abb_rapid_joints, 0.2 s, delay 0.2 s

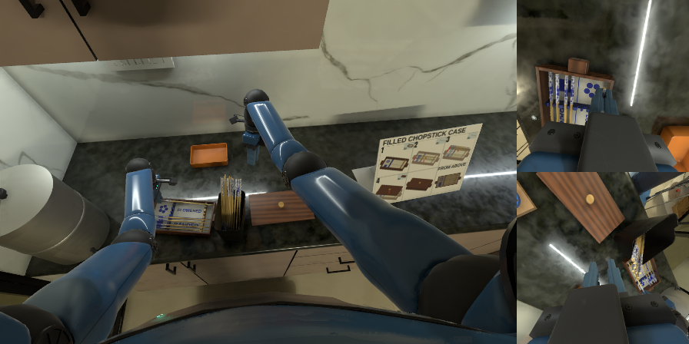R joints -15 51 36 10 -102 134, 614 -38 1028, -29 9 -95, -83 46 30, 20. L joints 14 26 53 -4 -77 68, 567 356 869, 1 8 -100, 99 -16 0, 5. Torso joints 833. Base. Head -6 57. Camera 100 -7 1745, 54 -5 -84, -10 -100 0
T_ROB_R: MoveAbsJ [-14.7,50.5,36.5,9.6,-102.0,133.9], vmax, fine, tool0;
T_ROB_R: g_MoveTo 20.1;
T_ROB_L: MoveAbsJ [14.2,26.4,52.7,-4.4,-77.3,67.5], vmax, fine, tool0;
T_ROB_L: g_MoveTo 5.1;
Set_torso [832.9];
Set_base [0.0,0.0,0.0];
Set_head [-5.7,57.4];

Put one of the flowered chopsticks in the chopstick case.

T_ROB_L: MoveAbsJ [14.2,27.0,50.5,-4.4,-75.7,67.6], vmax, fine, tool0;
T_ROB_L: g_MoveTo 20.1;
Set_base [0.1,0.0,0.0];
